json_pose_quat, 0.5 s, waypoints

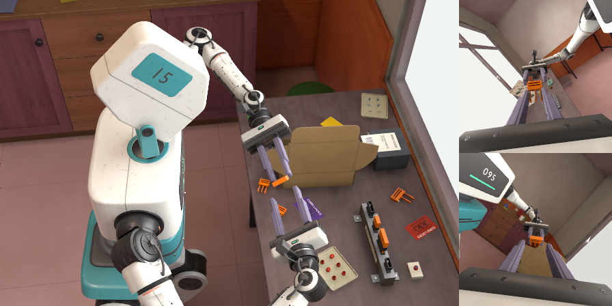R 406 -62 1087, -13 99 -7, 85 15 50, 57. L 400 20 1075, 22 -97 -8, -85 -15 -50, 33. Base. Camera 258 -986 2339, 1 65 -76, 100 -2 -1
{"right": {"position": [0.406, -0.062, 1.087], "rotation": [0.379, -0.321, -0.656, -0.568], "gripper": 0.057}, "left": {"position": [0.400, 0.020, 1.075], "rotation": [0.272, 0.433, -0.592, 0.623], "gripper": 0.033}, "base": [0.000, 0.000, 0.000]}

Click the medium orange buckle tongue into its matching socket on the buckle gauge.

{"right": {"position": [0.400, -0.014, 1.085], "rotation": [0.377, -0.324, -0.654, -0.570]}, "left": {"gripper": 0.027}}
